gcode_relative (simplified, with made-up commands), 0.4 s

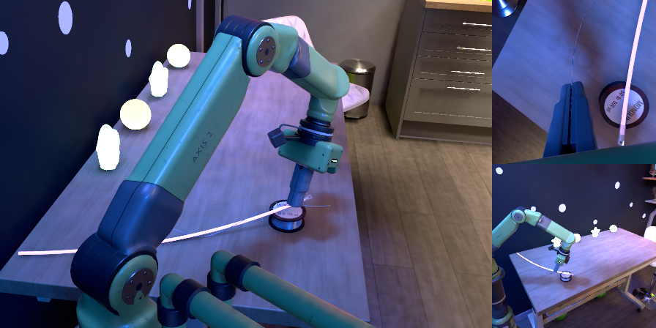R 388 82 969, -35 -10 -93, -8 99 -8, 0. Camera -190 -466 1512, 56 67 -50, 78 -62 4

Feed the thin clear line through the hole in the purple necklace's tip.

G91 G1 X5.0 Y6.1 Z10.0 A0.1 B7.4 C8.4 S0.2
